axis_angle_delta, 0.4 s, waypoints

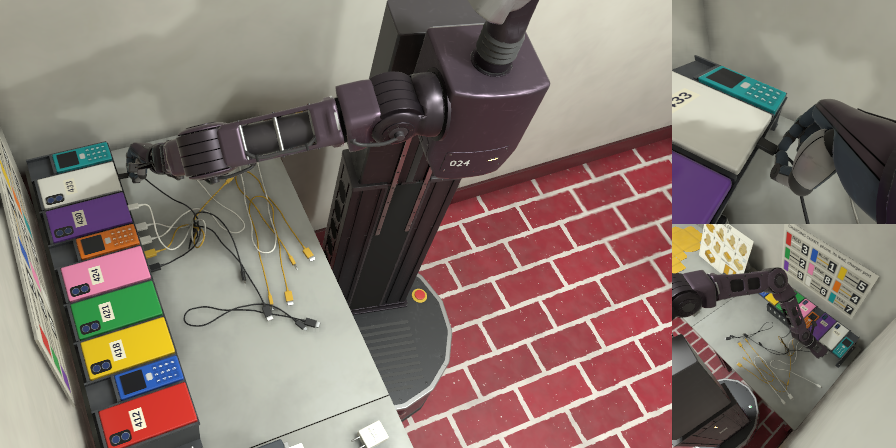R -183 -603 92, 8 -42 -91, -98 -18 0, 0, tips 14 30 90, 16 43 92, 6 38 53, -8 35 48, -18 35 43. Base. Camera 795 -532 1450, -49 22 -84, 22 97 12

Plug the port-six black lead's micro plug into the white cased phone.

position: 0.0 0.0 -0.1; rotation: -0.57 -0.36 0.74 0.2; gripper: 0.5; thumb: 0.0 -0.6 0.0; index: -0.1 0.6 0.0; middle: 0.0 0.0 0.0; ring: 0.0 -0.1 0.0; little: 0.0 0.0 0.1
base: 0.0 0.0 0.0
